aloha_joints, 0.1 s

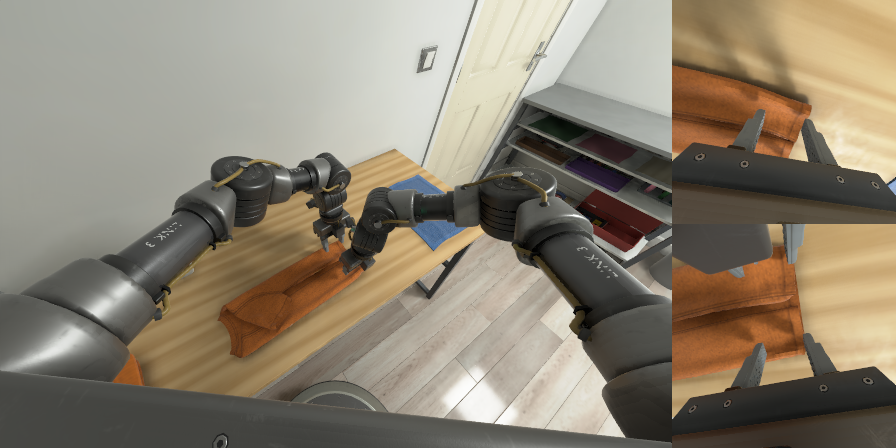R joints 79 6 -110 86 -59 -17 127, 513 -16 45, 16 14 -98, 66 -75 0, 52. L joints 78 -4 -108 44 -69 8 1, 593 55 44, -6 -5 -100, 66 -75 0, 52. Torso joints 774. Base. Head 5 50. Camera 127 7 706, 64 5 -77, 9 -100 0
[1.356, -0.069, -1.890, 0.761, -1.206, 0.141, 0.022, 0.47, 1.371, 0.102, -1.916, 1.502, -1.023, -0.302, 2.213, 0.48, 0.774, 0.000, 0.000, 0.000, 0.086, 0.874]

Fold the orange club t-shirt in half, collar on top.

[1.331, -0.084, -1.907, 0.719, -1.184, 0.147, 0.004, 0.47, 1.350, 0.075, -1.928, 1.438, -1.028, -0.279, 2.186, 0.48, 0.774, 0.000, 0.000, 0.000, 0.087, 0.873]
